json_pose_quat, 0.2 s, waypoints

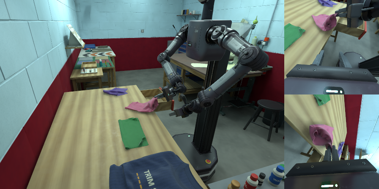R 410 30 913, 80 -40 -44, 40 -20 90, 3. L 347 243 886, 28 -74 -62, -93 -36 1, 50. Base. Camera 763 1106 1463, -20 -89 -42, -98 22 0
{"right": {"position": [0.410, 0.030, 0.913], "rotation": [0.448, 0.721, 0.448, 0.279], "gripper": 0.003}, "left": {"position": [0.347, 0.243, 0.886], "rotation": [0.250, 0.743, -0.506, 0.360], "gripper": 0.050}, "base": [0.000, 0.000, 0.000]}

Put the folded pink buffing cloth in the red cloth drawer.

{"right": {"position": [0.410, 0.031, 0.928], "rotation": [0.449, 0.721, 0.447, 0.281], "gripper": 0.000}}
